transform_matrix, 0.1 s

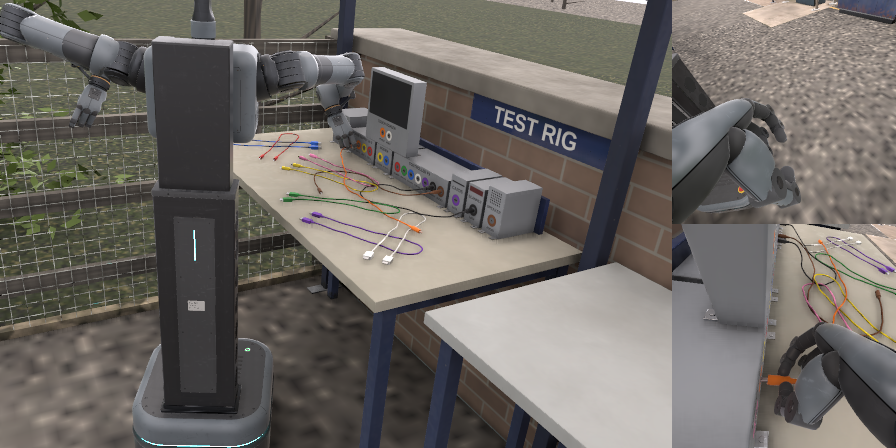R 558 -463 877, 22 -38 -90, -97 -14 -18, 0, tips 15 34 107, 25 54 110, 6 45 63, -14 43 56. L 280 440 989, 5 47 -88, 97 19 15, 19, tips 17 -22 108, 26 -70 109, 6 -44 75, -13 -40 67. Base. Camera -1668 -260 1568, 91 -7 -41, -4 -100 7
right matrix: 0.054 -0.973 0.223 0.558 -0.915 -0.138 -0.379 -0.463 0.400 -0.184 -0.898 0.877; gripper: 0.000; thumb: 0.015 0.034 0.107; index: 0.025 0.054 0.110; middle: 0.006 0.045 0.063; ring: -0.014 0.043 0.056
left matrix: -0.242 0.969 0.045 0.280 0.861 0.193 0.470 0.440 0.447 0.153 -0.881 0.989; gripper: 0.019; thumb: 0.017 -0.022 0.108; index: 0.026 -0.070 0.109; middle: 0.006 -0.044 0.075; ring: -0.013 -0.040 0.067
base: 0.000 0.000 0.000

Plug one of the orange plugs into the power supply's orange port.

right matrix: 0.054 -0.973 0.223 0.557 -0.915 -0.138 -0.380 -0.465 0.400 -0.184 -0.898 0.875; thumb: 0.019 0.046 0.102; index: 0.024 0.043 0.103; middle: 0.006 0.045 0.064; ring: -0.013 0.043 0.056
left matrix: -0.242 0.969 0.045 0.280 0.861 0.193 0.471 0.440 0.447 0.153 -0.881 0.989; thumb: 0.018 -0.022 0.108; index: 0.027 -0.070 0.109; middle: 0.006 -0.043 0.075
